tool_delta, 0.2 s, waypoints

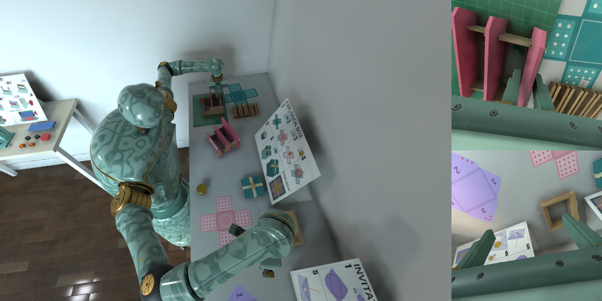R 66 647 94, 0 100 0, 5 0 100, 110. L -103 862 1012, 0 100 0, 99 0 12, 20. Base. Camera 1727, -6 82 56, 100 7 0

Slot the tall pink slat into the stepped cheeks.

R500500500 L500500500500500500508 B500500500
